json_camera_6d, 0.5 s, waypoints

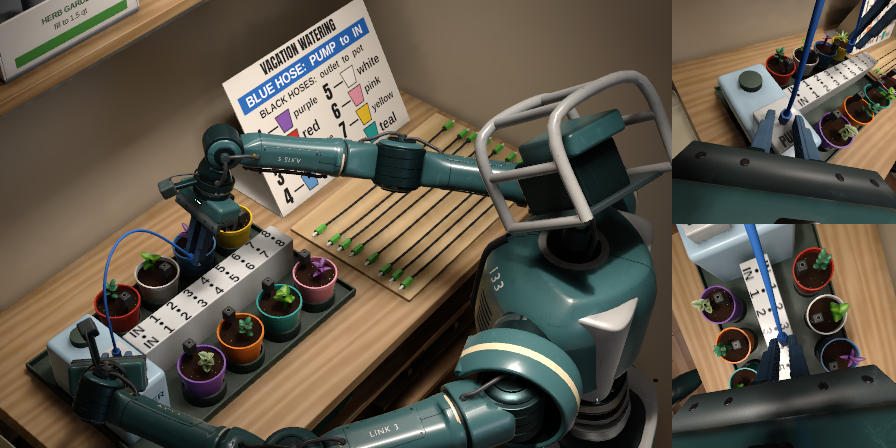R -243 47 1842, -27 83 48, -68 -52 51, 13. L -350 216 1694, -8 -12 99, 100 -6 7, 25. Base. Camera 1488, 1 -72 -69
{"right": {"position": [-0.243, 0.047, 1.842], "rotation": [-0.678, 0.192, -0.710, -0.684, -0.520, 0.512], "gripper": 0.013}, "left": {"position": [-0.350, 0.216, 1.694], "rotation": [-0.053, -0.990, -0.128, 0.996, -0.062, 0.071], "gripper": 0.025}, "base": [0.000, 0.000, 0.000]}

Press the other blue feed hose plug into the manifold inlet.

{"right": {"position": [-0.243, 0.047, 1.843], "rotation": [-0.677, 0.192, -0.710, -0.684, -0.520, 0.512], "gripper": 0.000}, "left": {"position": [-0.350, 0.213, 1.691], "rotation": [-0.060, -0.996, -0.064, 0.996, -0.064, 0.068], "gripper": 0.025}, "base": [0.000, 0.000, 0.000]}
